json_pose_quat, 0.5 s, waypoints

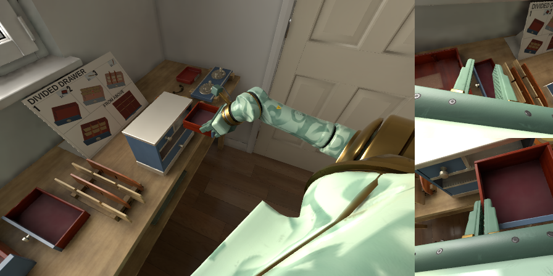R 465 -358 198, 64 26 -72, 38 -93 0, 4. L 543 271 342, 82 -7 -56, -9 -100 -1, 32. Base. Head -42 48. Camera 113 -53 666, 50 -45 -74, -67 -74 0
{"right": {"position": [0.465, -0.358, 0.198], "rotation": [0.070, -0.911, -0.180, -0.365], "gripper": 0.004}, "left": {"position": [0.543, 0.271, 0.342], "rotation": [0.019, 0.882, -0.043, 0.468], "gripper": 0.032}, "base": [0.000, 0.000, 0.000], "head": [-0.735, 0.840]}

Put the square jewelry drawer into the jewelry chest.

{"right": {"position": [0.465, -0.348, 0.190], "rotation": [0.088, -0.899, -0.232, -0.361], "gripper": 0.000}, "head": [-0.733, 0.840]}
